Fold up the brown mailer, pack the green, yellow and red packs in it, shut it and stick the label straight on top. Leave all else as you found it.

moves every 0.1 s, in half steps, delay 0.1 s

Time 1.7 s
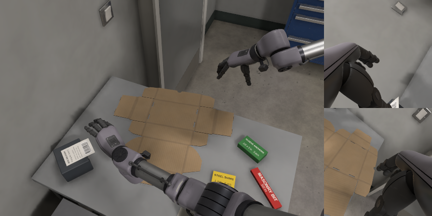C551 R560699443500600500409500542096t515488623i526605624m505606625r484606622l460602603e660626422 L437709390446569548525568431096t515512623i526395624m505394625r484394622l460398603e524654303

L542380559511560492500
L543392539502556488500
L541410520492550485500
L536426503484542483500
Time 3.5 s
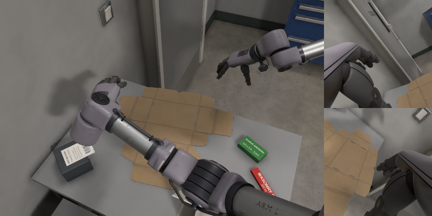C551 R560699443500600500409500542096t515488623i526605624m505606625r484606622l460602603e660626422 L457670395507587549488550414096t515512623i526395624m505394625r484394622l460398603e517644311

Rm500443468r505440477l510455501
Ri500499500m500452453r504441451l513437477
Rm500476459r502465451l509453453
Rr500491467l504479459
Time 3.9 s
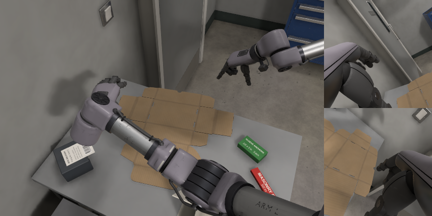C551 R560699443500600500409500542072t515488623i526604625m505546588r489542588l472546595e660626422 L457670395507587549488550414096t515512623i526395624m505394625r484394622l460398603e517644311

Ri500501500r500500488l500498479
Rr500500494l500499494
R491488493502500498500t500502501i499493501l500501496 Lt500498501i500502501m500503500r500503500l500502501
R472462471510502498500t500506501i499489501 Lt500494501i499506501m500506500r501506500l501504502
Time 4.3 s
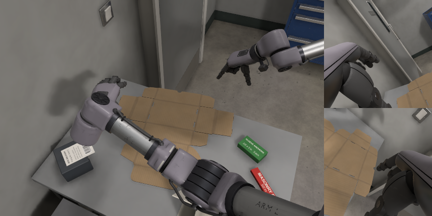C551 R560699443500600500409500542072t515488623i526605624m505544575r489540567l473536562e660626422 L457670395507587549488550414096t515512623i526395624m505394625r484394622l460398603e517644311

R448440454513500494500t500509501i499488500 Lt500491501i499509501m500509500r501509500l501507503
R431436449507492491500t500511501i499490499 Lt500490501i499510500m500511500r501510500l501507503
R423446458498480488500t500511500i499491494 Lt500489500i499510500m500511500r501511500
R419454463494472489500t500507499i499490490 Lt500489500i499510500m500511500r501511500l501505502
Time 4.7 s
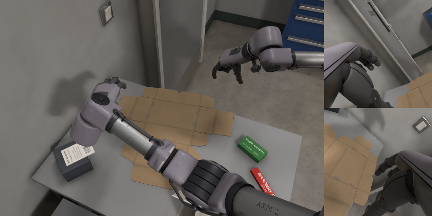C551 R549688435504600506408502539053t515499626i524590625m505544575r489540566l473537560e652647409 L457670395507587549488550414081t515502625i525406626m505405625r485405622l462405607e517644311

R416464465491466493500t500504497i500490487 Lt500489500i499510500m500511500r501511500l501506502
R420472469490464497500t500506493i500496493 Lt500489500i499511500m500511500r501511500l502508502
R425478476490464498500t500509489i500497494 Lt500489500i499511500m500511500r501511500l502510501
R430482481492464501500t500510486 Lt500490500i499511500m500511500r501511500l502510501
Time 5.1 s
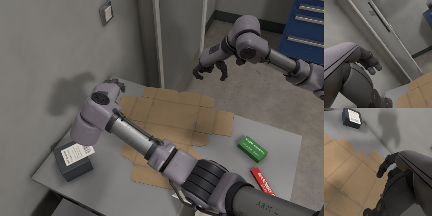C551 R532681428508600502402508516039t515507621i524579613m505544575r489540566l473537560e624665400 L456670395506587549488550414055t515488625i524419626m505418625r486418622l464413609e517644311

R431484485491464503500t500508498i499494497m500500499r500500499l500500499 Lt500491500i499511500m500511500r501511500l502510500
R433486488493464505500t500497502i500500499r500500501 Lt500491500i499511500m500512500r501511500l502510500
R435488490493464507500t500500497r500500501 Lt500490500i499511500m500512500r501511500l502511500
R438490493493464507500 Lt500490500i499506500m500505500r500505500l502511500
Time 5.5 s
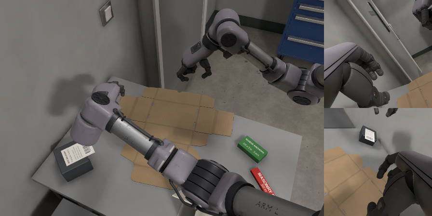C551 R518677424506600498401506489031t515513615i524576609m505544574r489540566l473537559e604666399 L457670395506587549488550414030t515477625i522432626m505432625r487432622l466426609e517644311

R438490495493464509500 Lt500491500i499506500m500505500r500505500l502510500
R442490497494466511500r500500499 L500498500t500496500r500503500l501505500
R443492501494468513500 Lt500499499i500503499m500501499l501504500
R445492504494468515500 Lt500499500i500501500m500501500l500501500
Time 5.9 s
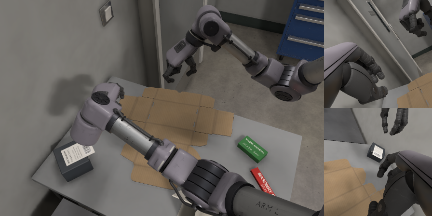C551 R505675423500600494407498463031t515515609i524578609m505544574r489540566l473537559e590663401 L457670395506587549488550414014t515468625i522439626m505439625r488438622l469437609e517644311

R444494508493468517500 Ll500501500
R446496512493470519500
R449496518490472523500
R452498525490474525500
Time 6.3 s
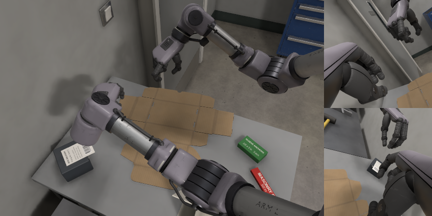C551 R493674425490599488419485444031t515515609i524578609m505544574r489540566l473537559e580658405 L457670395506587549488550414013t515467625i522440626m505439626r488439622l469438609e517644311

R462498526492480523500
R477498517496488514500
hold
hold
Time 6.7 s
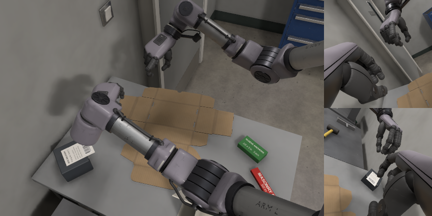C551 R486674429480596481429472435031t515515609i524578609m505544574r489540566l473537559e575652411 L457670395507587549488550414013t515467625i522440626m505439626r488439622l469438609e517644311

hold
B500499501
B499495503
B497489507
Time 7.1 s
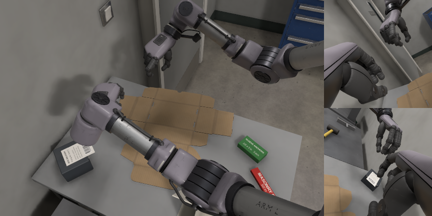C551 R486674429480596481429472435031t515515609i524578609m505544574r489540566l473537559e575652411 L457670395506587549488550414013t515467625i522440626m505439626r488439622l469438609e517644311

B494481511
B492475516
B490468520
B489462524
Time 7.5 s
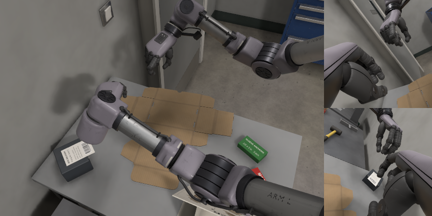C551 R487674431481596481432473432031t515515609i524578609m505544574r489540566l473537559e576652416 L459670396505587550492550414013t515467625i522440626m505439626r488439622l469438609e522644314

B488456527
B487450531
B485446534
B484441537
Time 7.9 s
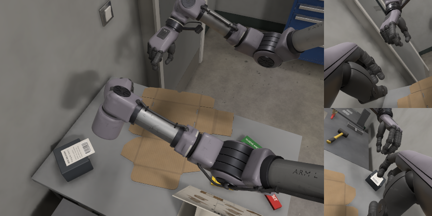C551 R490674437482596479437473427031t515515609i524578609m505544574r489540566l473537559e580652428 L465670400501587550499550413013t515467625i522440626m505439626r488439622l469438609e534644323

B483438539
B482434541
B482432542
B482430543
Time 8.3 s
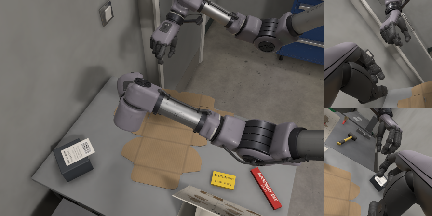C551 R493674446485596477446473420031t515515609i524578609m505544574r489540566l473537559e584652447 L473670406495587550509550414012t515467625i522440626m505439626r488439622l469438609e550644337

B481428545
B480427546
B481427546
B481428545
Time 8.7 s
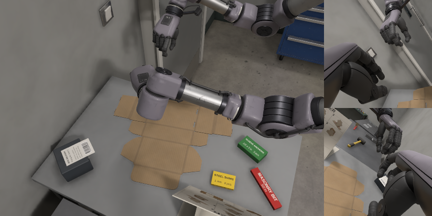C551 R496674456488596475457473414031t515515609i524578609m505544574r489540566l473537559e585652469 L481670414488587548520550416012t515467625i522440626m505439626r488439622l469438609e566644356

B481429544
B482432542
B483434542
B483437539
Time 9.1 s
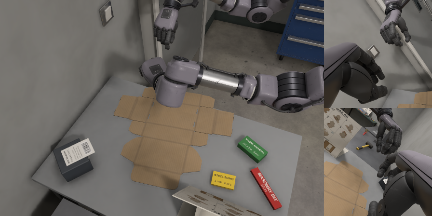C551 R497674466491596474469473409031t515515609i524578609m505544574r489540566l473537559e584652490 L487670423482587547531550419012t515467625i522440626m505439626r488439622l469438609e579644376

B484442536
B485446534
B487452531
B488458526
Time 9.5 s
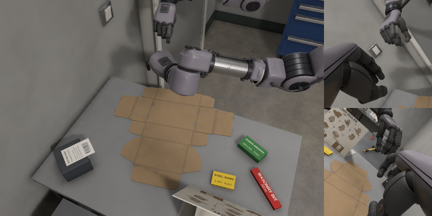C551 R496674475494596473478473406031t515515609i524578609m505544574r489540566l473537559e580652508 L491670431478587545539550423012t515467625i522440626m505439626r488439622l469438609e588644394

B489463523
B491470519
B493476515
B495483511
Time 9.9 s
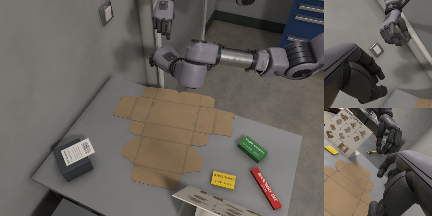C551 R496674479496596473484473405031t515515609i524578609m505544574r489540566l473537559e577652519 L494670435475587543544550425012t515467625i522440626m505439626r488439622l469438609e593644406

B497490506
hold
hold
hold
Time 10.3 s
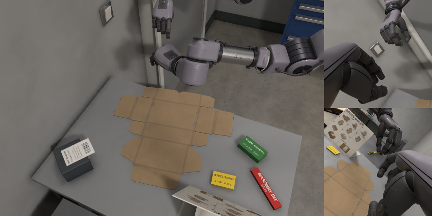C551 R496674481496596473486472405031t515515609i524578609m505544574r489540566l473537559e576652523 L494670436474587542545550426012t515467625i522440626m505439626r488439622l469438609e594644409

hold
hold
R500504500 L500504500
R500512500e500512500 L500512500e500512500
R500522500e500524500 L500522500e500524500
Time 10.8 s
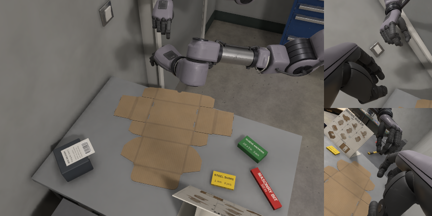C551 R496674481496596473486472405031t515515609i524578609m505544574r489540566l473537559e576652523 L494670436474587542545550426012t515467625i522440626m505439626r488439622l469438609e594644409

R500532500e500534500 L500532500e500534500
R500538500e500538500 L500538500e500540500
R500548500e502544500 L500548500e500544500
R500554500e502546498 L500556500e500546498
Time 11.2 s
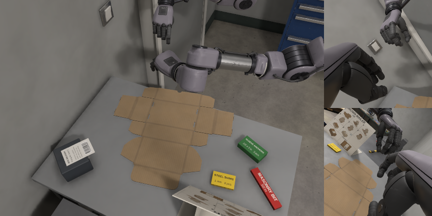C551 R496682481496596473486472405031t515515609i524578609m505544574r489540566l473537559e576658523 L494678436474587542545550426012t515467625i522440626m505439626r488439622l469438609e594650409

R500552500e502544498 L500552500e500544498
R500544500e500544500 L500544500e500544500
R500544500e500544500 L500542500e500546500
R500544500e500544500 L502544500e500546500
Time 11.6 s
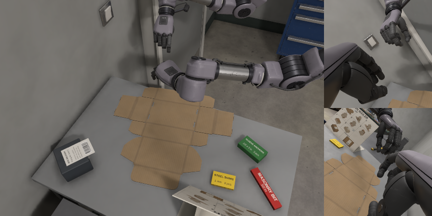C551 R496692481496596473486472405031t515515609i524578609m505544574r489540566l473537559e577668522 L494688436474587542545550426012t515467625i522440626m505439626r488439622l469438609e594660409

R500544500e500542500 L500544500e500544500
R500542500e500544500 L500544500e500544500
R500542500e500542500 L500542500e500542500
R500540500e500542500 L500540500e500542500
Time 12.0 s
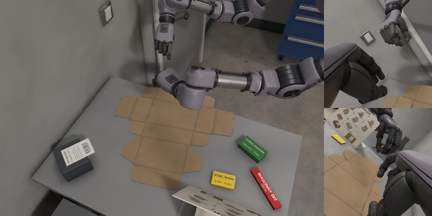C551 R496701481496596473486472405031t515515609i524578609m505544574r489540566l473537559e577677522 L494698436474587542545550426012t515467625i522440626m505439626r488439622l469438609e594669409

R500542500e500544500 L500544500e500544500
R500544500e500544500 L500544500e500544500
R500544500e500544500 L500544500e500544500
R500542500e500542500 L500542500e500542500
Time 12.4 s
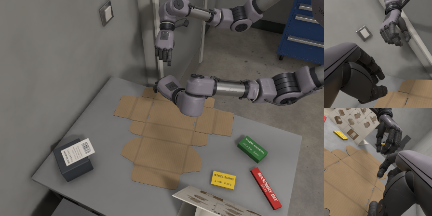C551 R496711481496596473486473405031t515515609i524578609m505544574r489540566l473537559e577686522 L494707436474587542545550426012t515467625i522440626m505439626r488439622l469438609e594678409

R500542500e500542500 L500540500e500542500
R500540500e500542500 L500540500e500542500
R500542500e500542500 L500542500e500542500
R500542500e500542500 L500542500e500542500
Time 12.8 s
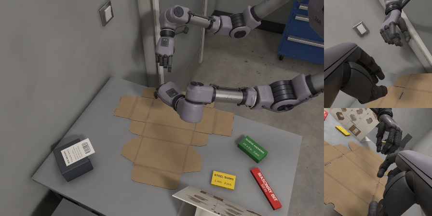C551 R496719481496596473486472405031t515515609i524578609m505544574r489540566l473537559e577695522 L494716436474587542545550426012t515467625i522440626m505439626r488439622l469438609e594687409

R500540500e500542500 L500540500e500542500
R500540500e500542500 L500540500e500544500
R500534500e498542502 L500536500e500542502
R500524500e498534502 L500526500e500536502
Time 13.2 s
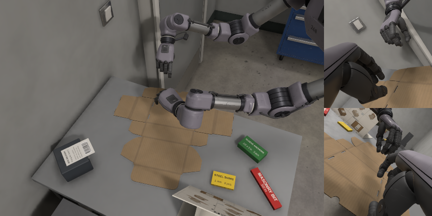C551 R496728481496596473486473405031t515515609i524578609m505544574r489540566l473537559e576704522 L494724436474587542545550426012t515467625i522440626m505439626r488439622l469438609e594696409

R500514500e498522502 L500514500e500522502
hold
hold
R499532494 L497540493
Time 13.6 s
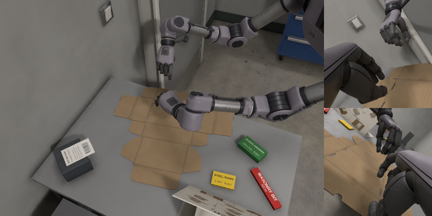C551 R496730481496596473486472405031t515515609i524578609m505544574r489540566l473537559e576709523 L494727436474587542545550426012t515467625i522440626m505439626r488439622l469438609e594701409

R498560488 L496578487
R499574482 L499596482
R496566483 L498588484
R497540491 L498566490
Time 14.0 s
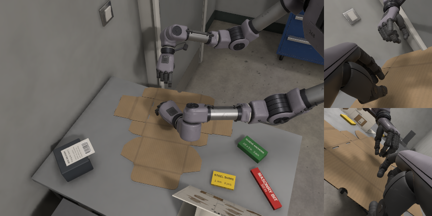C551 R495742478496596473486472405031t515515609i524578609m505544574r489540566l473537559e577711519 L494742434474587543545550426012t515467625i522440626m505439626r488439622l469438609e593701406

R498514498 L498544498
R500502500 L500532500
R500500500500502500500 L502536500500500500500
Lt497508503
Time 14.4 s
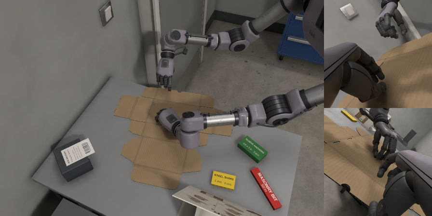C551 R495745477496596473486472405031t515515609i524578609m505544574r489540566l473537559e577711518 L493749432474587543545550426003t517458622i522440626m505439626r488439622l469438609e591698402

L505524505t496515505
Lt495520506
Lt495524506
Lt494527507
L507518507t494530507
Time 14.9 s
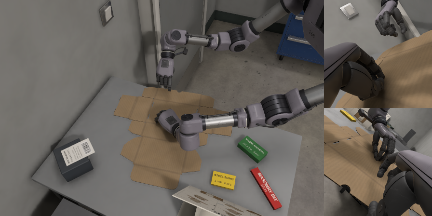C551 R495745477496596473485472405031t515515609i524578609m505544574r489540566l473537559e578711518 L492750432474586543545551426000t518452620i522440626m505439626r488439622l469438609e589696401

Lt493532507
R503500505 Lt493535506
Lt492537506
Lt492539505
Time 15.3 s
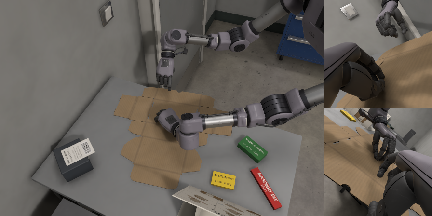C551 R495745477496596473485472405031t515515609i524578609m505544574r489540566l473537559e578711518 L492750432473586543544551426001t518456621i522440626m505439626r488439622l469438609e589696401

R502502500 Lt491540505
Lt491541504
R502512500498500502500 Lt490542504
R502528500492500501500 Lt490541503
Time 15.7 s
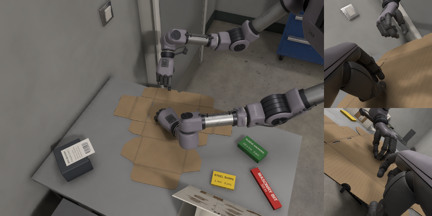C551 R495745478496596473485472405031t515515609i524578609m505544574r489540566l473537559e578711518 L492749433473586544544551426004t518459622i522440626m505439626r488439622l469438609e589696401

R502544500488500500500
R502548500486500502500 Lt489541502
R501536496488500502500
R500518488 Lt489540503
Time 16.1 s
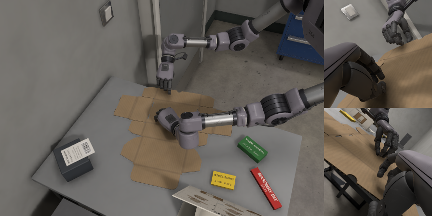C551 R494754477495593464485464408031t515515609i524578609m505544574r489540566l473537559e578711519 L492749433474586544544551426005t517460622i522440626m505439626r488439622l469438609e589696401

R497504481 Lt489540503
R497502479
R499496482504500499500 Lt489540502
R500484484512500498500
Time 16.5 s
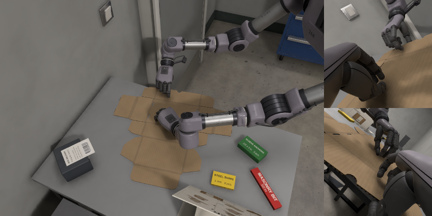C551 R493755474494593463485463408031t515515609i524578609m505544574r489540566l473537559e577711517 L492749433474586544544551426005t517459623i522440626m505439626r488439622l469438609e589696401

R499474480519500497500 Lt489539502
R496472473525500498500 Lt489539503
R496476475523500497500t500501499
R498484484t500502499
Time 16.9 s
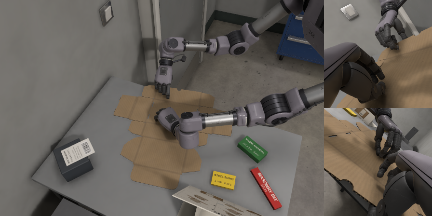C551 R493750470496597477485476404032t515514609i524578609m505544574r489540566l473537559e576710511 L492749433474586544544551426005t516460621i522440626m505439626r488439622l469438609e589696401

Lt490540503
Rt501503498
hold
R498488490502498500500
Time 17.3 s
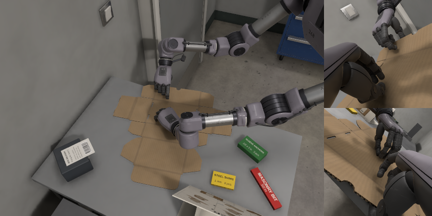C551 R492749470497598479485479403031t515515609i524578609m505544574r489540566l473537559e575710508 L492749433474586544544551426006t515460622i522440626m505439626r488439622l469438609e589696401

R489472476506498499500 Lt491540503
R481458463504498499500
R479456454498498500500
R480462448490498502500t499502499 Lt492540503
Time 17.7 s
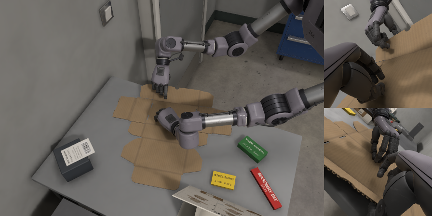C551 R490744465497598481486481403031t517515608i524578609m505544574r489540566l473537559e572707504 L492749433473586543544551426006t515461622i522440626m505439626r488439622l469438609e589696401

R480472444479500503500 Lt493539503
R478488446475500504500 Lt494539503
R478502446477500503500t497501499
R483512451479500503500 Lt495539503
